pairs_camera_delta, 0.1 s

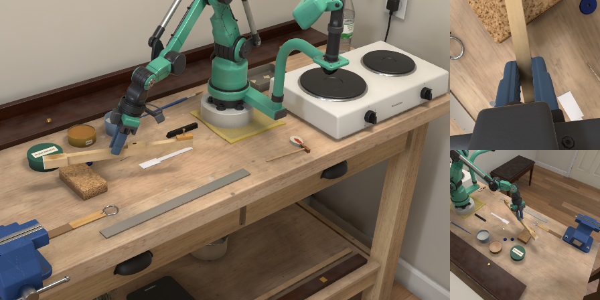R -246 -7 1655, -40 83 40, -29 -53 80, 11. Camera 992, 4 -84 -54

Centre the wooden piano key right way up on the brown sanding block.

position x=-47 y=+7 z=-11 rotation rx=-0.6 ry=+5.5 rz=+4.3 grip=-11
